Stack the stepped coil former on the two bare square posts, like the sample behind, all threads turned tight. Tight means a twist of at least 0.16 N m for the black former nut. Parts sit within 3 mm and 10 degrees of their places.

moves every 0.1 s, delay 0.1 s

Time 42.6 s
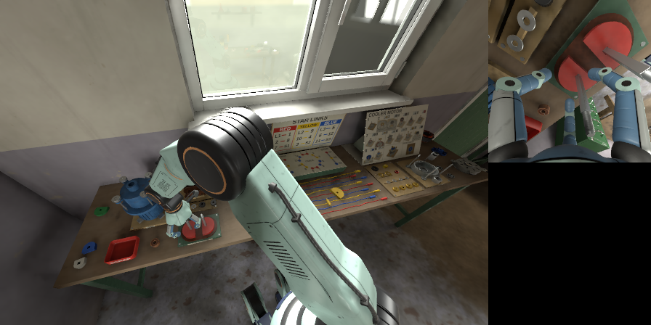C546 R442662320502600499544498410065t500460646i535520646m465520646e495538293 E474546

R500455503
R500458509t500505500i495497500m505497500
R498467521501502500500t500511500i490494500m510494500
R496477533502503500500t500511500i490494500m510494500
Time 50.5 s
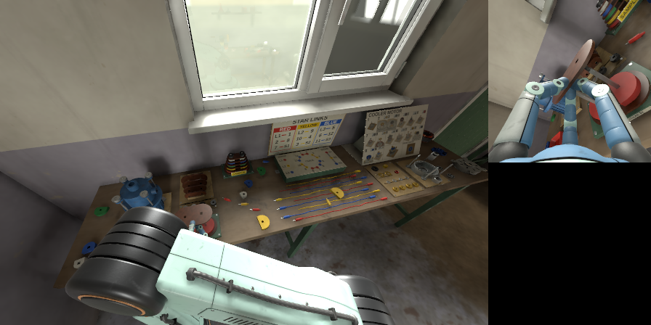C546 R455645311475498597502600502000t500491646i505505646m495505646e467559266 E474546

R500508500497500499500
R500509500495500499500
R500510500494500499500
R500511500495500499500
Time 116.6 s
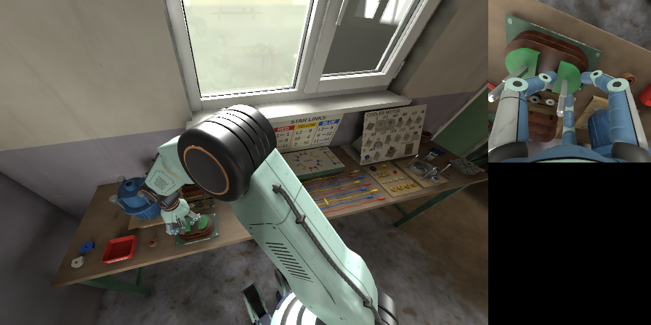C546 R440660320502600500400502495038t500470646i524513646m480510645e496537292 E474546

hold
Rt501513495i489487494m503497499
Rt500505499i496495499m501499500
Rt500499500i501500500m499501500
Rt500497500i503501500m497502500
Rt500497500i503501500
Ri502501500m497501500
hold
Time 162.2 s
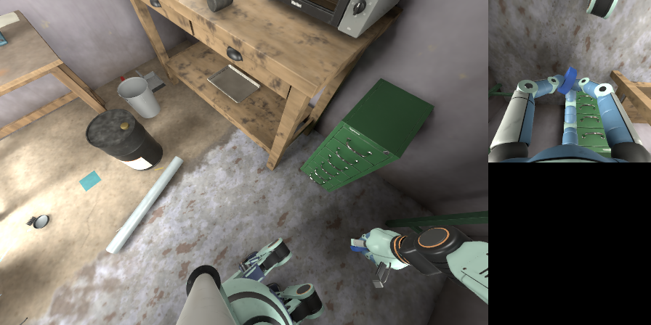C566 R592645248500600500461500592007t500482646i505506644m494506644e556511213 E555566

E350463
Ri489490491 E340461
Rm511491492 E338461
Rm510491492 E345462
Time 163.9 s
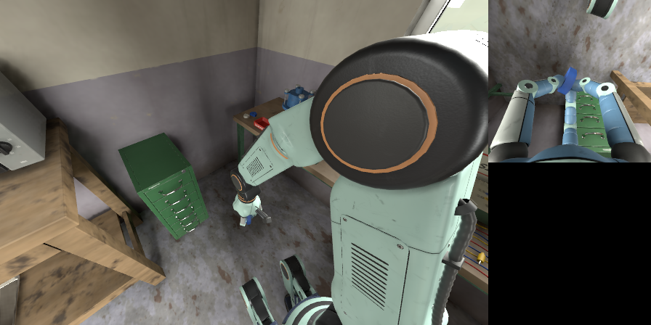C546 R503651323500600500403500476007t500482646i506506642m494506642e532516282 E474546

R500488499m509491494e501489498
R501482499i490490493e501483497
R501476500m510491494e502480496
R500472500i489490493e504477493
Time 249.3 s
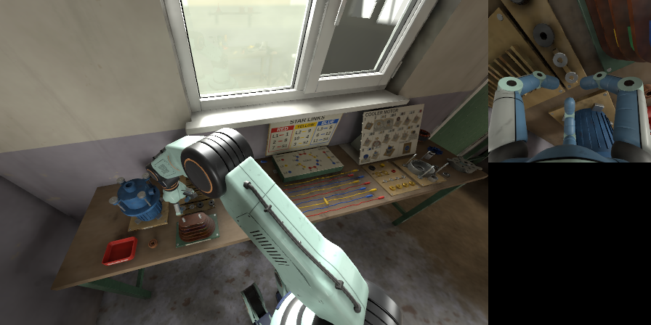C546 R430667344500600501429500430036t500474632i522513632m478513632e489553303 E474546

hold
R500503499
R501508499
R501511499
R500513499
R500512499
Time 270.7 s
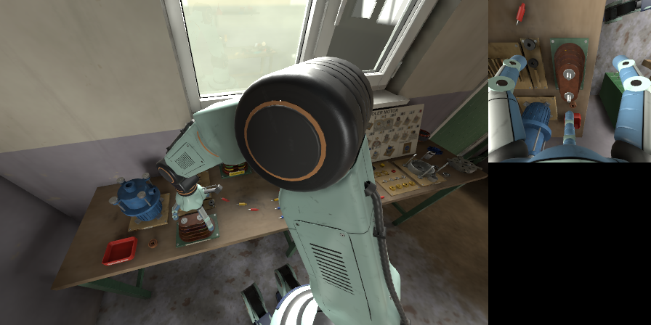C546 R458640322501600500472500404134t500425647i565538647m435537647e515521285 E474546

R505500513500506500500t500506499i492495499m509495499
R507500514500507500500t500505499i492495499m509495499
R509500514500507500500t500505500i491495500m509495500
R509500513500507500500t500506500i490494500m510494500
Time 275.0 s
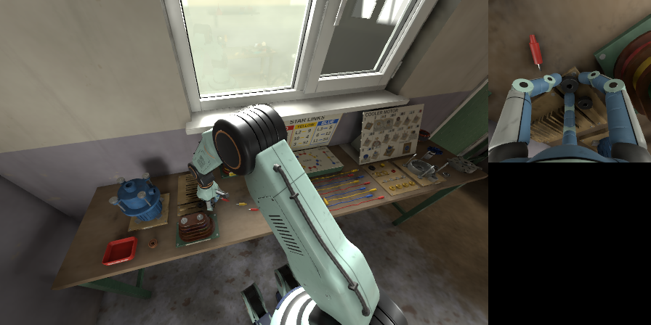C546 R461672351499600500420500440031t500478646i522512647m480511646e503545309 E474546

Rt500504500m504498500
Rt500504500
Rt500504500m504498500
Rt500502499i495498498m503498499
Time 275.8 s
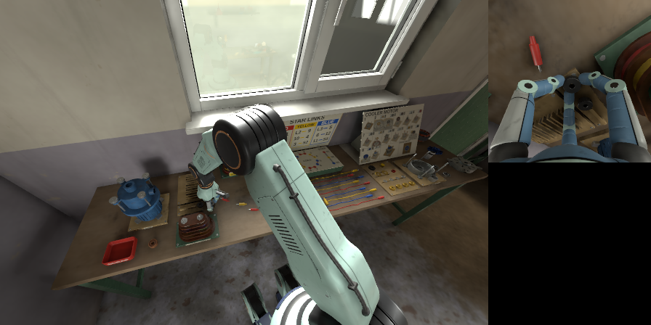C546 R462673351500600500420500440022t500483646i521513646m486507644e503545309 E474546

R498486499m514494493
R498475497
R497464493t500508496i486492494m508498497
R495457489
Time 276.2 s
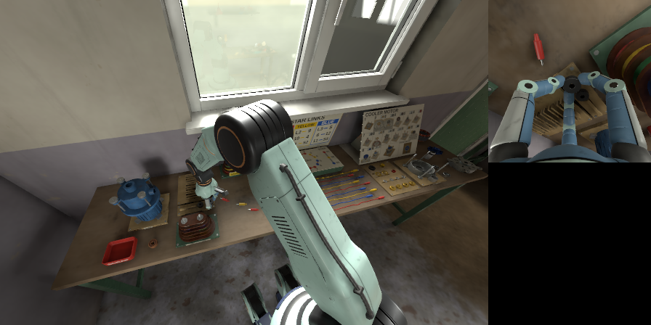C546 R461665349500600500420500440021t500483646i521512646m486507644e504541306 E474546

R491457484t500509496i485491493m510497495
R488459480t500510495i484490492m513495493
R483464472t500512494i482489490m514494492
R480471465i481489490m515494492
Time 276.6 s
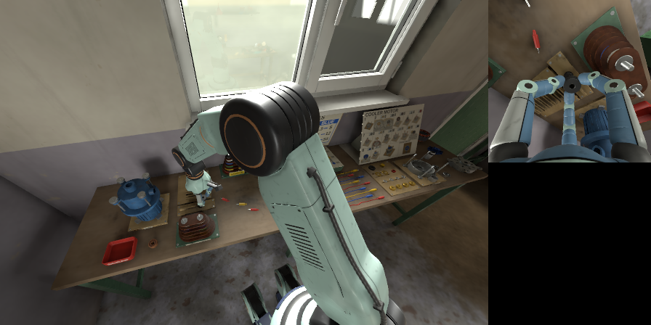C546 R457646342500600501420500440022t500484645i521512646m486507644e509531297 E474546

R478478462
R478483463499500500500
R481491468t500510495i483490492m512496494
R485500475t500508496i485491493m510497495
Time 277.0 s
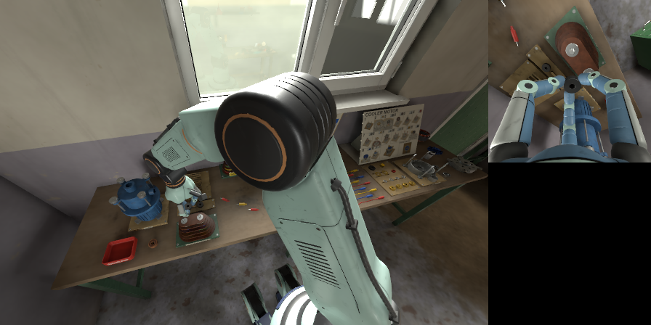C546 R447637326500600501420500440021t500484645i521512646m486507644e509525288 E474546

R490505484i486492494m509497496
R495506493t500508497
R499504498
R500502499
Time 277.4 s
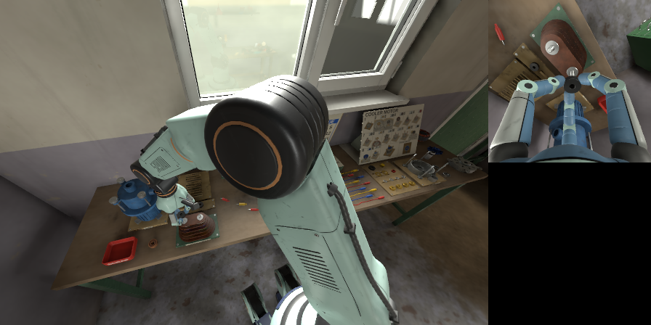C546 R444639320500600500420500440022t500483646i521512646m486507645e507525286 E474546

R500501500
hold
hold
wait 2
R500502500
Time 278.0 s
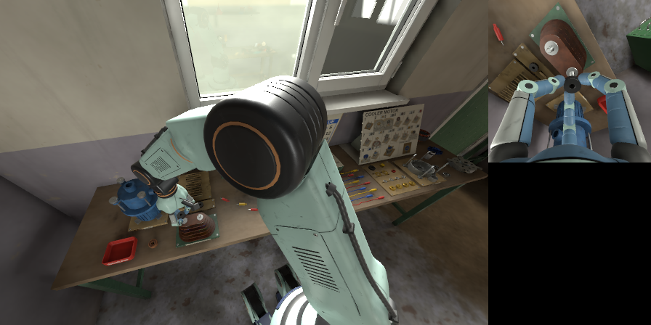C546 R444639320500600500420500440022t500483646i521512646m486507645e507526286 E474546

R500504500
R500506500
R500508500499500499500
R500507500
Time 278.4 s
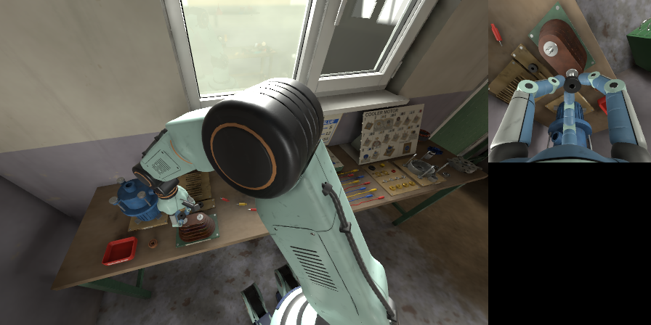C546 R444641320500600500420500440022t500483646i521512646m486507645e506526287 E474546

R500506500i486491493m510498496
R500504500
R500503500
hold
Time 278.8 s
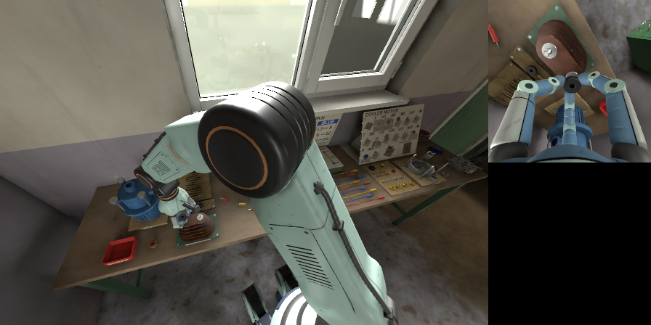C546 R444644320501600499420500440022t500484646i521512646m486508645e505528288 E474546

hold
hold
R500502500t500507497
R500504500t500506497i487492494m509498496
R500505498501500501500i488493494
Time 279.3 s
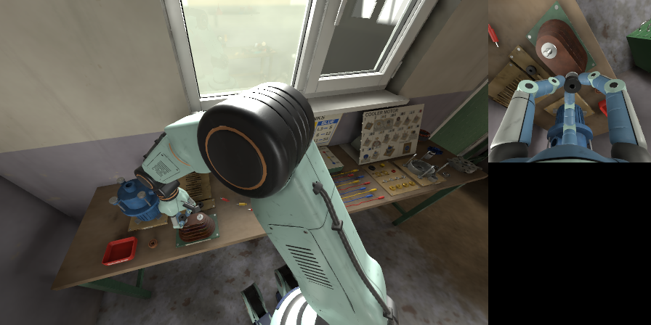C546 R444644320501600499420500440022t500484646i521512646m486508645e505528288 E474546

R500504497501504501500t500505498m508498497
R500502497500522500500i489493495
R500501498500542500500t500507497i489493495m510498496
R500500498500551500500t500508496i488493495m512498495
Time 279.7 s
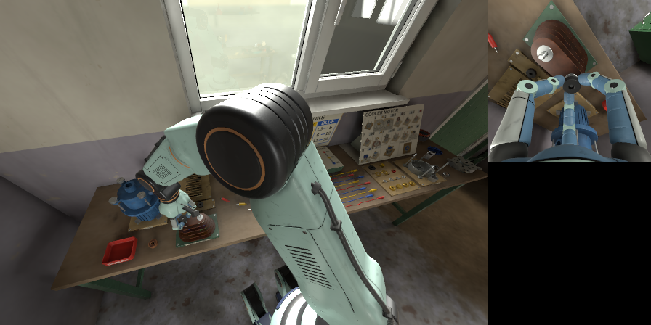C546 R444646319500600500412500452023t500483646i520512646m485508645e504528288 E474546

R500499498499553501500t500509495i487493494m513497494
R499500498499554501500
R499499498500554500500t500509496m512497494
R498499498500553500500
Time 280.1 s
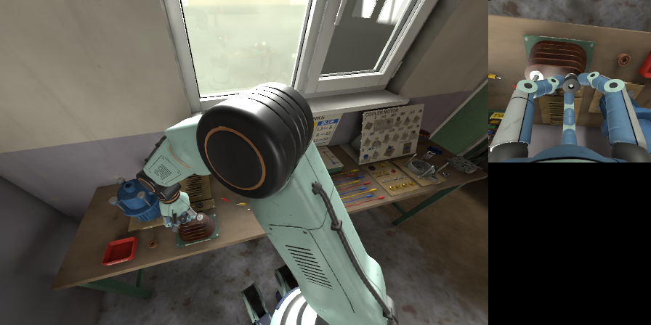C546 R444646319500600500404500528022t500482646i520511646m485507645e504528287 E474546

R498499499499554501500
R498499499499554501500
R497499500500553501500
R497499500500554501500
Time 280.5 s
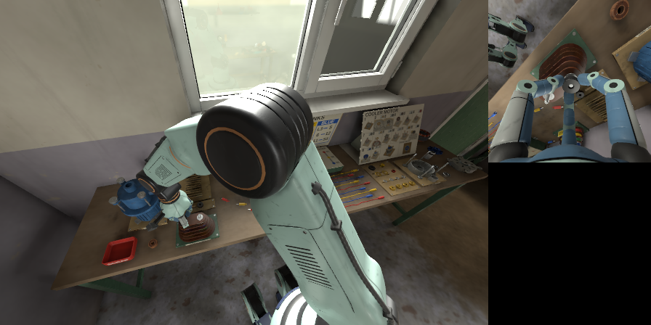C546 R444646319501600500454501589022t500482646i520511646m485507645e504528288 E474546

R497499501500554501500
R497499502500553501500
R498499502500554501500
R498499502500554500500
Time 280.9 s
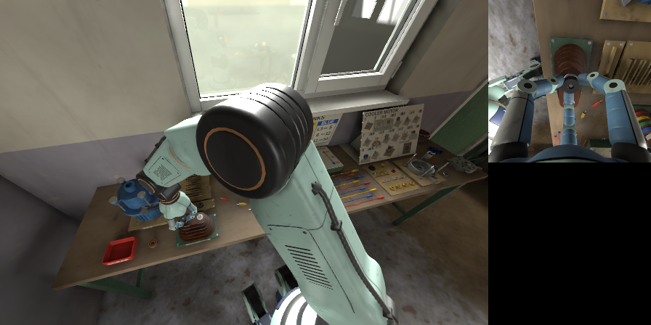C546 R444646318500600500532500595022t500482646i519511646m485507645e504528288 E474546

R498499503500553500500
R498499503501554501500
R499499503501554501500
R500499503500553500500i489493495
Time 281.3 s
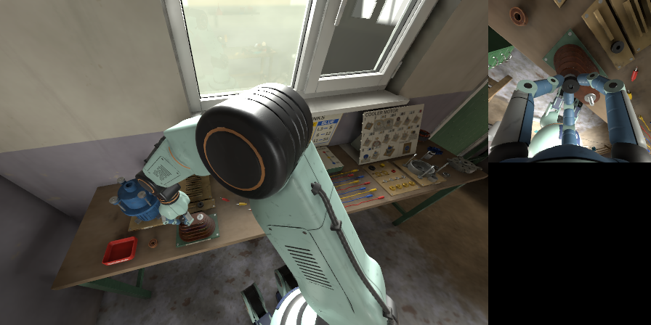C546 R444646318500600500590500543022t500482646i519511646m484507645e504528288 E474546

R500499503500550500500t500507497i492495496m510498496
R501499503500532500500t500503499i497498499m503500499
Rt500499500i501501500m499501500
Rt500497500i503502500m498502500
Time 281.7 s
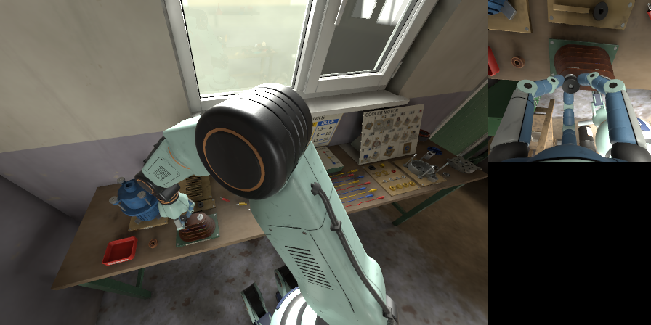C546 R444646318500600500598500478023t500482646i519511646m484507645e504528288 E474546

Rm499502500
Ri501501500
R500500501500496500500i498499500
R500500501500477500500
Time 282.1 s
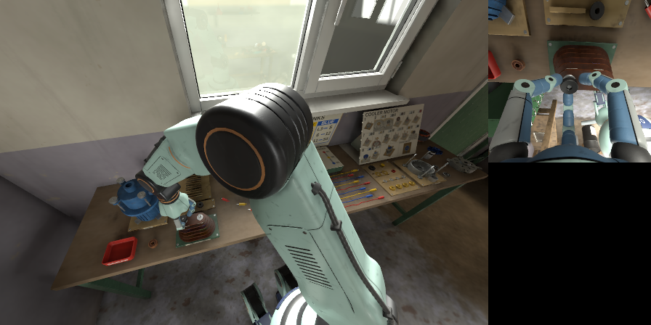C546 R444646319500600500597500477030t500478647i522513646m480508646e504528288 E474546

R500500500501457500500m501500499
R500500500501448500500
R500500500500445500500m502500499
R500500500500444499500
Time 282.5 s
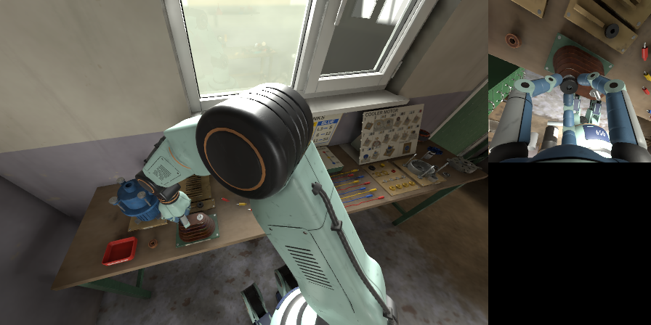C546 R444646319500600500595500530028t500478646i519512646m480509645e504528288 E474546

R500500500500445499500
R500500500500445500500m501500500
R500500501500445500500
R500500500501445500500
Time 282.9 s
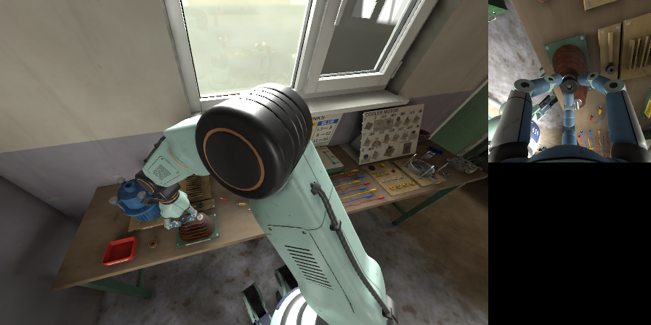C546 R444646319500600500541500591028t500478646i519512646m481509645e504528288 E474546

R500500500500446500500
R500500500500445500500
R500500500500445500500m499500500
R500500500501445499500
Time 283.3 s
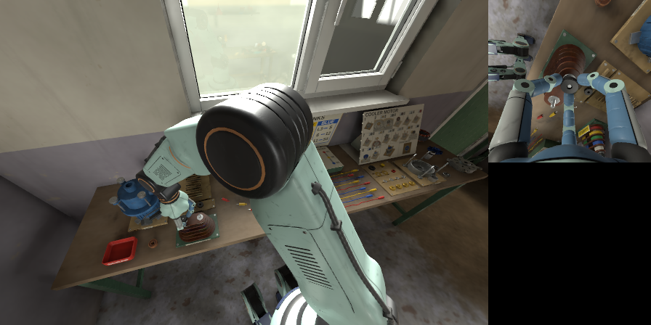C546 R444646319500600500460500592028t500478646i519512646m481509645e504528288 E474546

R500500500501445499500
R500500500500445500500
R500500500500445500500t500498500i501500500m499501500
R500500500500445500500m499502501
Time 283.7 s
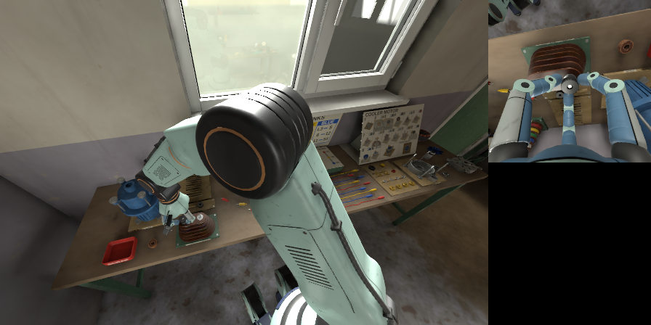C546 R444646319500600500405500532028t500478646i519512646m481509645e504528288 E474546

R500500500501445499500
R500500500501445499500t500499500i501500501
R500500500500445500500t500499500i501501501m499501501
R500500500500445500500
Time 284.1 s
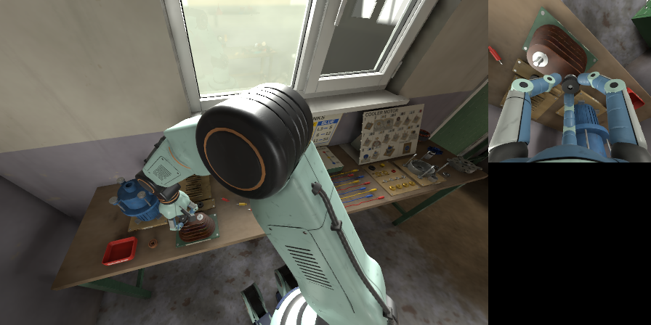C546 R444646319500600500413500451031t500476646i520512646m480511646e504528288 E474546

R500500500501445500500m499501500
R500500500501445499500
R500500500500446499500m500501500
R500500500500446500500
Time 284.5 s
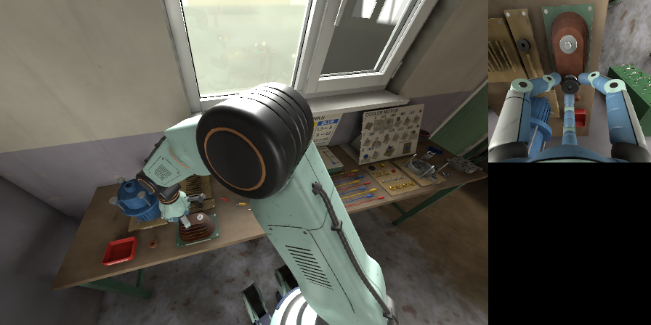C546 R444646319500600500478500403033t500476646i521512647m479512646e504528288 E474546

R500500500500445500500t500505500i496497500m504498500
R500500500501445500500
R500500500501448500500i496497500m504498500
R500500500500469500500t500505500i495497500m500501500
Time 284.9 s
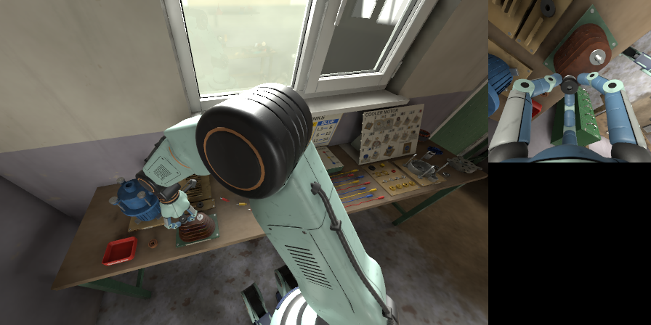C546 R444646319500600500557500418027t500479646i519511647m481511647e504528288 E474546

R500500500500489500500t500502499i497498499m503499499
Rt500506497i493496496m508496496
Rt500507496i491494494m511493494
Ri491495495m510494495
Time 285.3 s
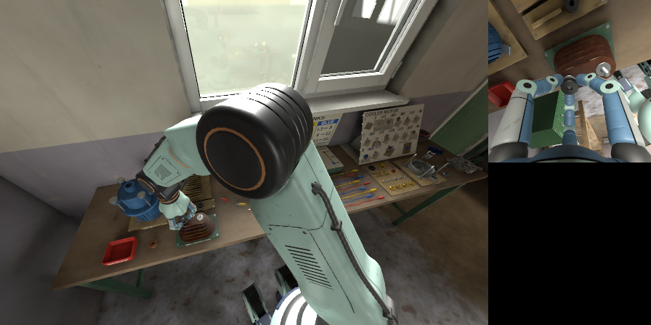C546 R444646319500600500578500437024t500481646i516510647m482510646e504528288 E474546

hold
R499499499500504500500
R499499499500523500500m509494496
R499499499500544500500
R500499500499554500500t500508497i489495495m509493496
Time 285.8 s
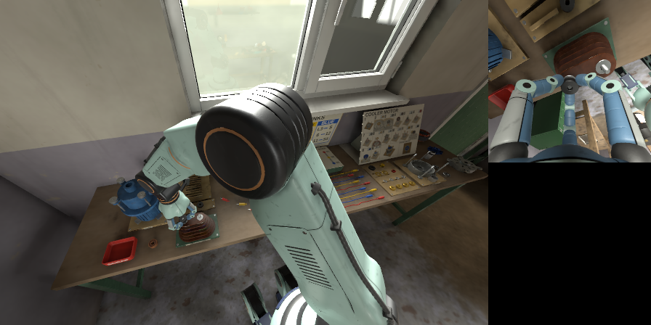C546 R444646319500600500568500427023t500481646i517509646m483510646e504528287 E474546

R500499500499555501500t500509496i488494494m510492495
R499499500500555501500t500510496i486494494m512491494
R499499500500555500500
R499499500499555500500i486494493
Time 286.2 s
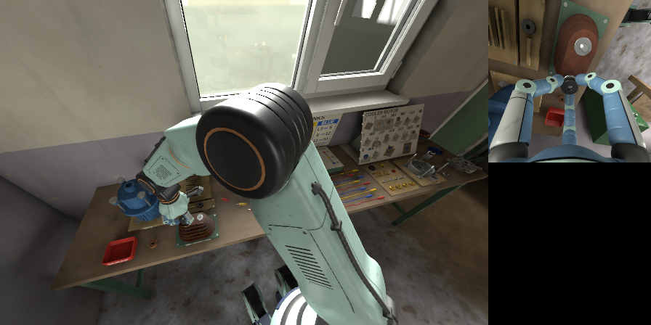C546 R444646319500600500493500400023t500481646i517509646m483510646e504528287 E474546

R499499500499555500500m511492494
R499499500500555500500
R499499500500555501500
R499499500500555501500
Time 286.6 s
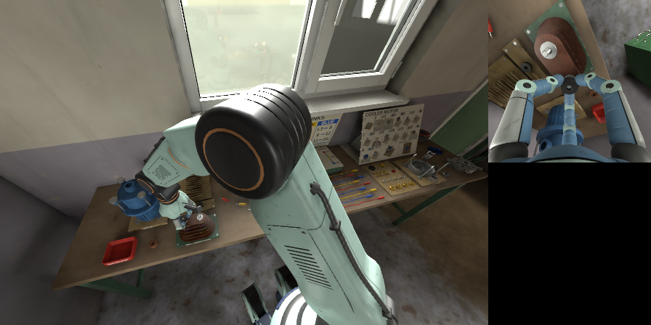C546 R444646318501600500421500439023t500481646i517509646m483509646e504528288 E474546

R499499501500555500500
R499499501500555500500
R500499500500555501500
R500499500500555501500
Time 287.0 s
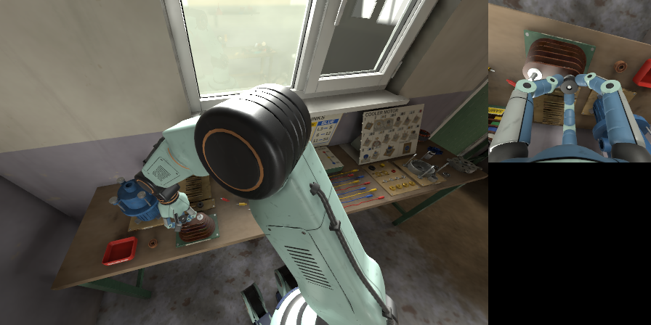C546 R444646318501600500402501517023t500481646i516509646m483509646e504528288 E474546

R500499501499554501500
R500499501499555501500
R500499500500555500500
R500499500500556500500
